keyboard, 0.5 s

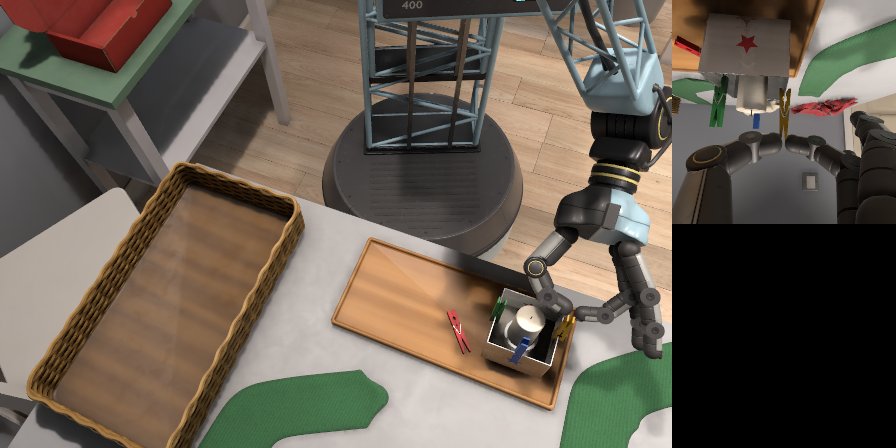R 254 744 266, -32 48 -82, 93 -1 -37, 2, tips 0 -15 158, 30 95 176, 0 11 160, -30 95 176. Camera 889, -7 87 49, 100 9 0

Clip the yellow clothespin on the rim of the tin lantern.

> f11 x2
